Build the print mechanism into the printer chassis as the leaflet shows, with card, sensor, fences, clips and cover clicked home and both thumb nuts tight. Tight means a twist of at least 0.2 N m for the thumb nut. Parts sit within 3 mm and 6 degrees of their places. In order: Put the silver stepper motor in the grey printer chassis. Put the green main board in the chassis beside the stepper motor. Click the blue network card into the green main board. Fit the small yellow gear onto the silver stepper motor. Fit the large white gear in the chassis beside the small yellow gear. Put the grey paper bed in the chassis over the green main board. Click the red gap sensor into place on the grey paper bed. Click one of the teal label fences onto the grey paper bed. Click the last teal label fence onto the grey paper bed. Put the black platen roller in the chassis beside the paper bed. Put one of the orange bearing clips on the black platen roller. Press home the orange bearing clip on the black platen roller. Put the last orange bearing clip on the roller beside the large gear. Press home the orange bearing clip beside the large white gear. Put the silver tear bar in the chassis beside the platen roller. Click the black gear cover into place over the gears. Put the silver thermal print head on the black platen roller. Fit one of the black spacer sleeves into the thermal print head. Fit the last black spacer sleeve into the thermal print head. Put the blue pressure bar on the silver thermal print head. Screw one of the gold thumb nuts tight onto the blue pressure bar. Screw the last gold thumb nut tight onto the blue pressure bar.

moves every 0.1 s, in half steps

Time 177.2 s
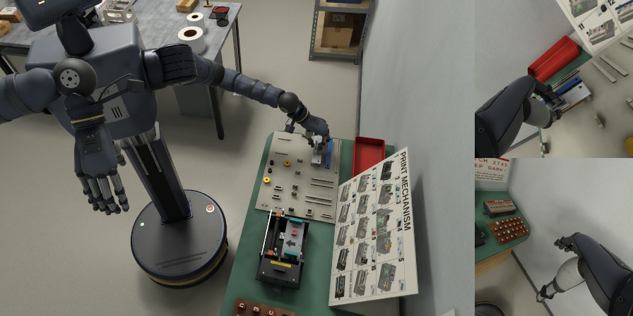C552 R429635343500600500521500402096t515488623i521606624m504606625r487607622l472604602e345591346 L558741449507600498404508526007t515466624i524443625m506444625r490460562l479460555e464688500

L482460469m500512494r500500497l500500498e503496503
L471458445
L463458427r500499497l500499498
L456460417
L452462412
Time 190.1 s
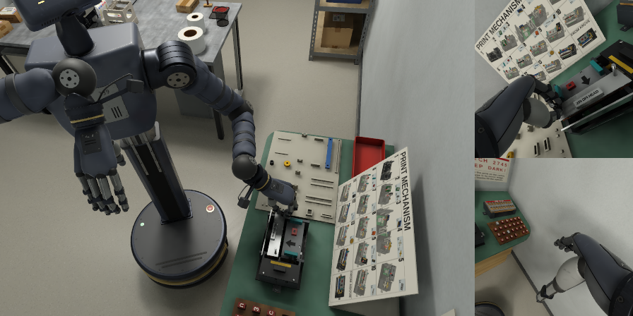C552 R429635343500600500521500402096t515488623i521606624m504606625r487607622l472604602e345591346 L519730374507600497404508526007t515465624i524443625m507442625r490457556l478458551e488702461

Lt500501500i500499500m500499500
Lt500502500i500497500m500497500
L498498501t500503500i500496500m500496500
L498492501t500505500i500494500m500493500r500501502l500501501
L500486500i500495500r500503503l500502505
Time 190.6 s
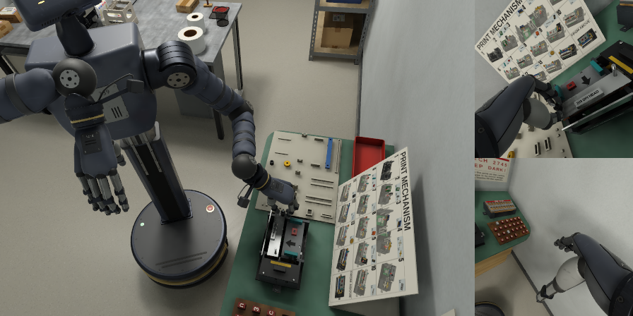C552 R429635343500600500521500402096t515488623i521606624m504606625r487607622l472604602e345591346 L518730374507600497404508526016t515469624i524438626m507438626r490457556l478459551e488702461

L500480500t500502500m500497500r500502506l500501504
L500474500r500501504l501502504
L501468502500498500500l501501504
L499460513502490499500r500500502l501501504e511496491
L499456531502478499500r500500502l500499503e505498491
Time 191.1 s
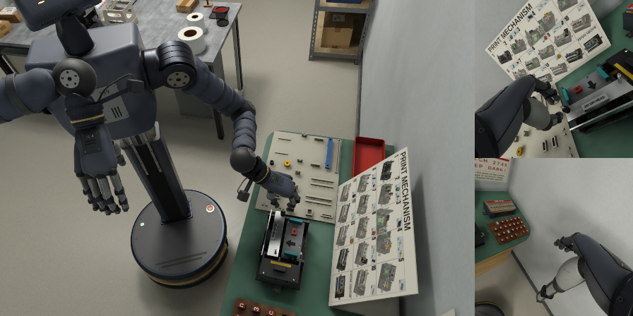C552 R429635343500600500521500402096t515488623i521606624m504606625r487607622l472604602e345591346 L518721376508600498402508521021t515471624i524435626m507435626r490460563l479461558e490701459

L497468561500456500500r500500502l500500502e485510500
L494484584500440500500r500500502l500500501e458524504
L493498582500440500500r500500502e401552485
L495508572501448502500r500500502e364564465
L495514566503452501500e370550460
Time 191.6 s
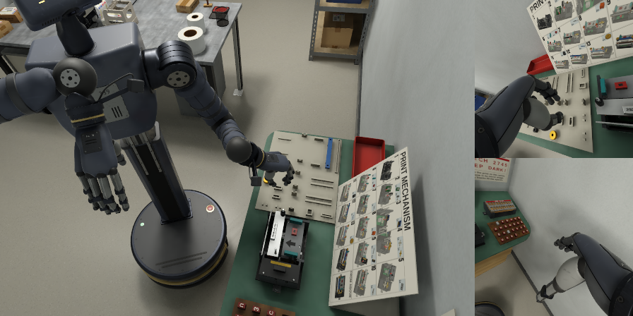C552 R429635344500600500521500402096t515488623i521606624m504606625r487607622l472604602e345591346 L517718396507600500404507472021t515471624i524435626m507435626r490460566l478461560e471711456

L495518572502448499500e387530463
L493528593502432499500e390520464
L493540613503420501500e399510464
L493550617503418501500e418504469
L494556610503422501500e444500477
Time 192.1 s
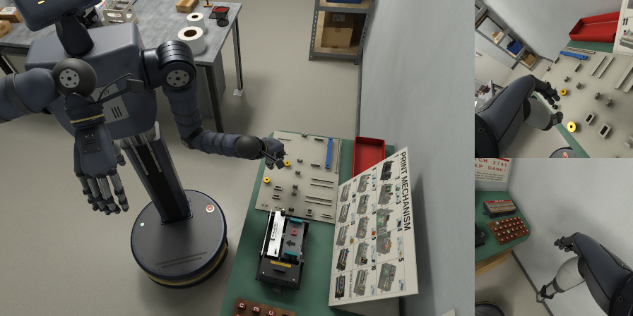C552 R429635343500600500521500402096t515488623i521606624m504606625r487607622l472604602e345591346 L515728423504600504442506419021t515471624i524435626m507435626r490460566l478461560e444716447

L494560595503432501500e466498487
L496562574504446498500e481498502
L497564547504466498500e495498522
L498560525502482499500e505498535
L500548509e510496537
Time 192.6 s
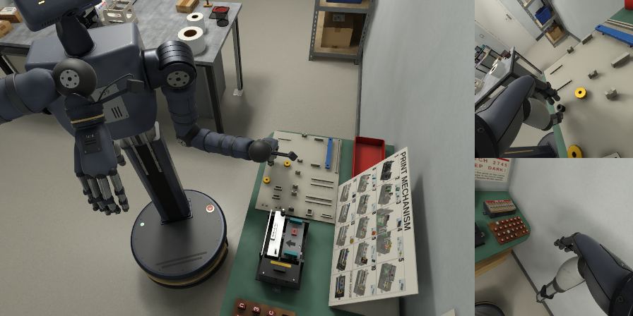C552 R429635343500600500521500402096t515488623i521606624m504606625r487607622l472604602e345591346 L515743437502600507474507404021t515471624i524435626m507435626r490460566l479461560e439715450

L499532503e510496528
L500516500e507498515
L500504500
hold
hold
L501500502499500503500t500495500i500506500m500506500
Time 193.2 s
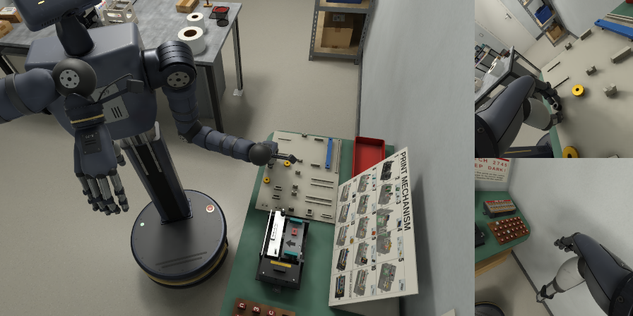C552 R429635343500600500521500402096t515488623i521606624m504606625r487607622l472604602e345591346 L515747437502600507474507404021t515471624i524435626m507435626r490460566l479461560e440715454

L501500502499498503500e511498510
Li500506500m500506499e511498515
L500500500500502500500t500496500i500506500m500506499
Lt500496500i500506500m500506500
Lt500499500i500503500m500501500
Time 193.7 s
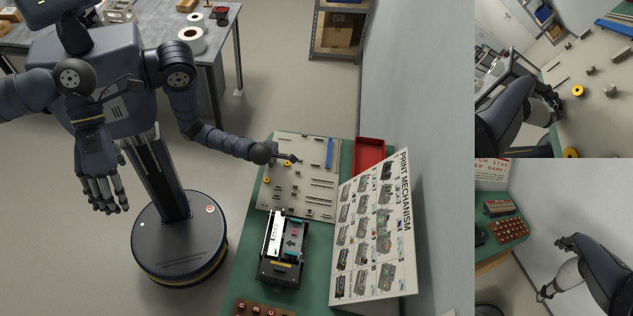C552 R429635343500600500521500402096t515488623i521606624m504606625r487607622l472604602e345591346 L515747437501600507474507404010t515467625i524442626m507442626r490460566l479461560e442714456

L498500501t501493497i499503498m499502498r500500499l500500499
Lt501486495i498505497m499505496r500500497l501500497
L500492500t502481493i498507496m499507496e498502490
L501482497t502483495i498508497r500500497e494504481
L498474486500506500500m500507497r500500497l501499497e492504473
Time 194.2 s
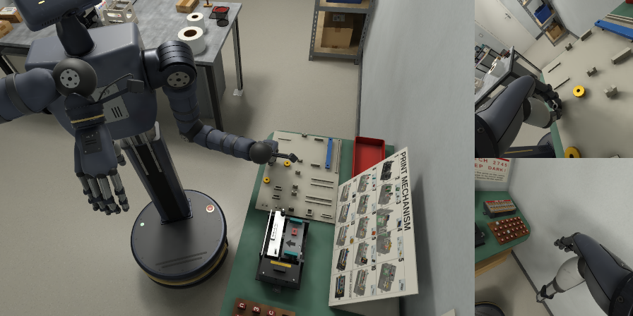C552 R429635343500600500521500402096t515488623i521606624m504606625r487607622l472604602e345591346 L515746437501600506474507404007t515465624i524443625m506443625r490460563l479461557e441715454

L498468470500514500500t501485495e491504471
L497464449500524500500i498509497r500500497e496502471
L497462429500534500500r500500497l500500498e502502471
L494460408500542500500
L495458395500550500500
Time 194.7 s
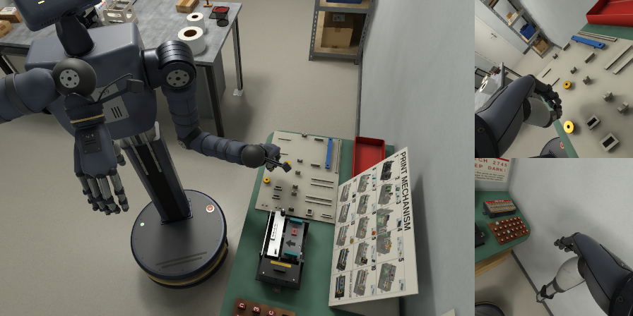C552 R429635343500600500521500402096t515488623i521606624m504606625r487607622l472604602e345591346 L514736421503600506450507414007t516464624i524443625m506442625r490460559l479460553e441716446

L494458389500554500500r499499498l500499498
L493460387499554498500
L492464385499554498500
L494466384498556501500t500485495r500499499l500499499
L493468382498556501500
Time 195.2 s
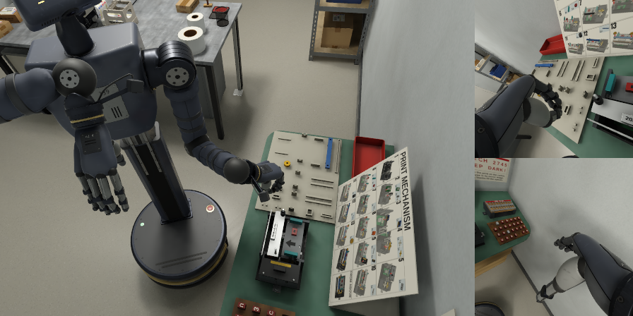C552 R429635343500600500521500402096t515488623i521606624m504606625r487607622l472604602e345591346 L512725390506600504414507450007t516464624i524443625m506442625r490459557l479459551e449716436

L493470382498556501500
L493472382498556501500r500498499e544492456
L493474382498556501500e549488458
L495482391498552501500e538486459
L494488399498548501500e529486461
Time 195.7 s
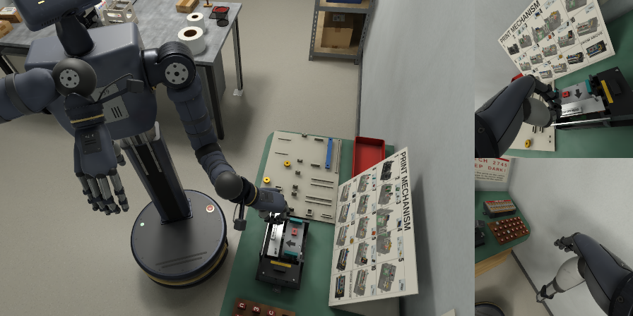C552 R429635343500600500521500402096t515488623i521606624m504606625r487607622l472604602e345591346 L511718361507600501400507495007t515465624i524443625m506442625r490457556l478458551e460713423

L495496415498542501500
L496504432498532501500
L496514458498520501500e523496498
L499520478498512501500e531498515
L501516493e520500515
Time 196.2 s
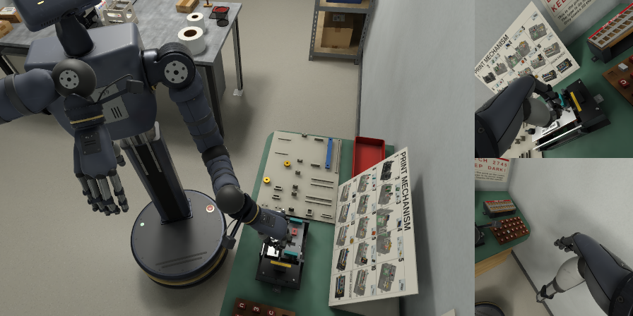C552 R428635343500600500521500402096t515488623i521606624m504606625r487607622l472604602e345591346 L510720342507600499404507526007t515465624i524443625m506442625r490457556l478458551e467711419

hold
L498502501498500501500
hold
hold
L500502500497500499500e507500506
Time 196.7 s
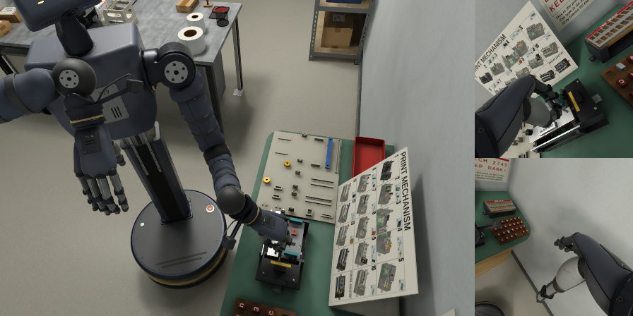C552 R428635343500600500521500402096t515488623i521606624m504606625r487607622l472604602e345591346 L510721342507600498404507526007t515465624i524443625m506442625r490457556l478458551e467711420

L502506499e513498510
L502506499
L500504500
L498506501e507500506
L498510501t499485495e512498508
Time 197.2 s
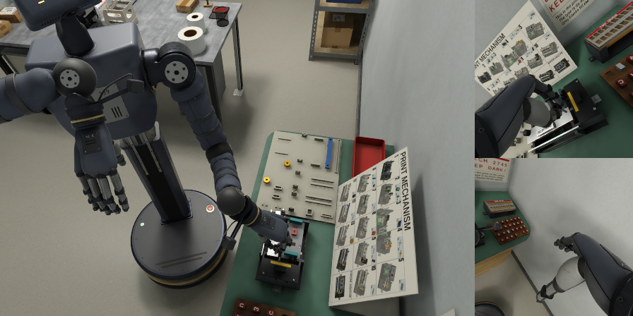C552 R429635343500600500521500402096t515488623i521606624m504606625r487607622l472604602e345591346 L510722342507600497404507526007t515465624i524443625m506442625r490457556l478458551e469711422

Le510498507
hold
hold
hold
L500510500
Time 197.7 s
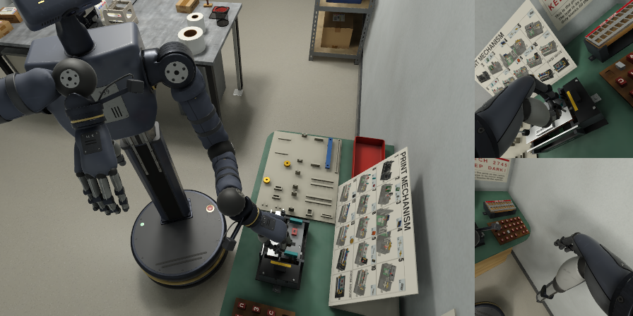C552 R429635343500600500521500402096t515488623i521606624m504606625r487607622l472604602e345591346 L510723342507600497404507526007t514465624i524444625m506442625r490457556l478458551e471710422

L500522500
L500530500
L500530500t502485494i498507497m500508496
L500522500
L500512500
